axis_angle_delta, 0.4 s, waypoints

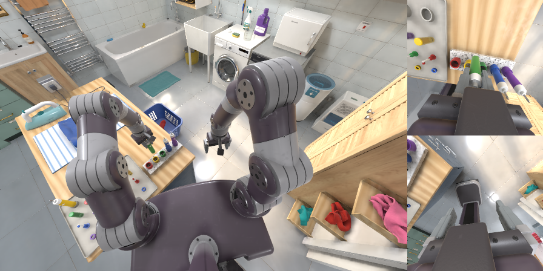R 319 -145 271, 0 0 -100, 0 -100 0, 94. L 474 223 177, -1 1 -100, 59 -80 -1, 27. Base. Camera 11 -14 896, 53 -11 -84, -21 -98 0

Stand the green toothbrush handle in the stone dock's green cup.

right position: 0.0 -0.1 0.0; rotation: 0.74 -0.68 -0.05 0.1
left position: -1.4 -5.2 -0.5; rotation: -1.00 0.07 0.00 0.4; gripper: 2.2
base: 0.0 0.0 0.0
